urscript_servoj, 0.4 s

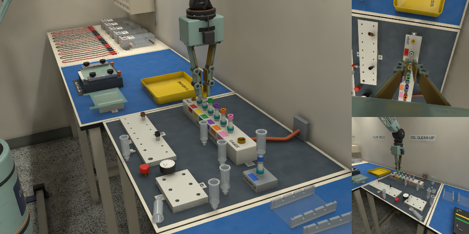R joints 9 31 99 1 51 80, 778 -110 120, -1 2 -100, 100 1 -1, 15. Torso joints 21. Base. Camera 307 -1204 600, 29 85 -44, 93 -35 -7
servoj([0.1529, 0.5375, 1.7284, 0.0198, 0.8900, 1.3997])
rq_move(234)
set_torso([0.021])
set_base([0.000, 0.000, 0.0000])

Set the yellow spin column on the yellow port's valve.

servoj([0.1533, 0.5422, 1.7325, 0.0210, 0.8813, 1.3985])
rq_move(239)
